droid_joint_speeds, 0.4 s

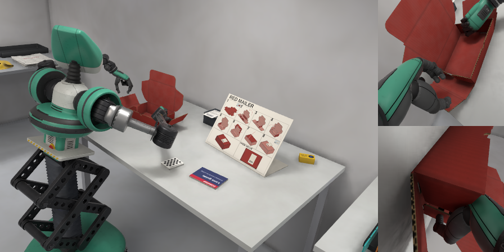R joints 68 52 -73 108 19 -28 -23, 639 -115 43, 89 -15 -44, 14 99 -5, 0, tips 18 34 107, 22 49 105, 6 45 62, -11 43 56, -22 42 51. L joints 103 65 -78 110 91 -63 7, 536 179 165, 1 -1 -100, -76 65 -1, 40, tips 15 -19 124, 24 -74 125, 6 -74 125, -10 -40 66, -22 -39 60. Torso joints 176. Base. Camera -775 -1327 858, 73 55 -42, 62 -78 6

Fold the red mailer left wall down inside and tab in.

[0.00, 0.00, 0.00, 0.00, 0.00, 0.00, 0.00, 1.00, 0.000, 0.000, 0.000, 0.000, 0.000, 0.000, 0.000, 0.000, 0.000, 0.000, 0.000, 0.000, 0.000, 0.000, 0.000, -0.18, 0.25, 0.02, -0.23, -0.04, 0.09, -0.16, 0.58, 0.000, 0.000, 0.000, 0.000, 0.000, 0.000, 0.000, 0.000, 0.000, 0.000, 0.000, 0.000, 0.000, 0.000, 0.000, 0.000, 0.000, 0.000, 0.000]
